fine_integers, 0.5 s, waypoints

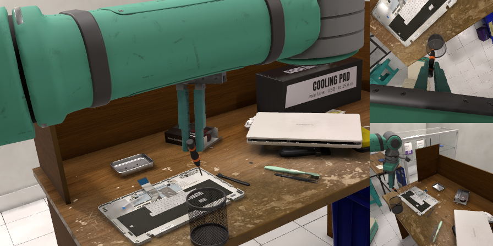R 597 -110 966, -22 -1 -98, 2 -100 0, 15. Camera -182 -339 1323, 89 28 -36, 26 -96 -9
59729,-11020,96573,31159,333,-3495,1457

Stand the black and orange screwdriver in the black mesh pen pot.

56570,-12822,96291,31064,338,-4532,934
